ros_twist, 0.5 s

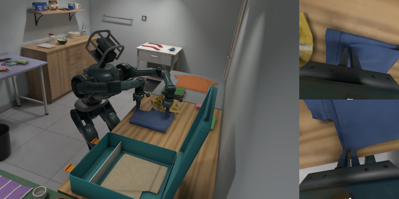R 311 108 822, 0 1 -100, 29 -96 -1, 11. L 541 174 829, 0 0 -100, 30 -95 0, 10. Base. Camera 1250 -1069 1646, -52 73 -45, 79 61 9

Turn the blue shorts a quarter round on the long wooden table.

right_twist: {linear: {x: 0.083, y: -0.088, z: 0.065}, angular: {x: 0.14, y: 0.03, z: 0.00}}
right_gripper: {position: 0.036}
left_twist: {linear: {x: 0.028, y: -0.102, z: 0.063}, angular: {x: 0.13, y: 0.04, z: -0.02}}
left_gripper: {position: 0.035}
cmd_vel: {linear: {x: 0.000, y: 0.000}, angular: {z: 0.000}}
